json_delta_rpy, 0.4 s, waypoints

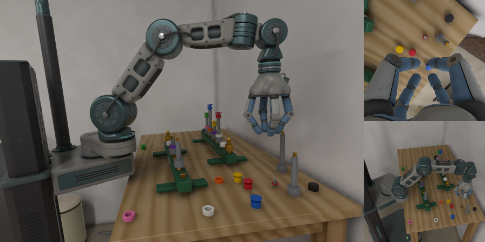R 453 -445 1020, 0 1 -100, -62 -78 0, 30, tips 0 -25 158, 25 0 158, 0 24 157, -25 0 157. Base. Camera -64 -806 1150, 52 84 -16, 85 -53 -6

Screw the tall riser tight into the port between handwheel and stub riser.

{"arm": {"position": {"x": 45.2, "y": -51.2, "z": -21.0}, "rotation": {"roll": -0.6, "pitch": -0.3, "yaw": 13.7}, "grip": 0.18, "thumb": {"thumb_x": 0.0, "thumb_y": -0.1, "thumb_z": 0.0}, "index": {"index_x": 0.1, "index_y": 0.0, "index_z": 0.0}, "middle": {"middle_x": 0.0, "middle_y": 0.1, "middle_z": 0.0}, "ring": {"ring_x": -0.1, "ring_y": 0.0, "ring_z": 0.0}}}
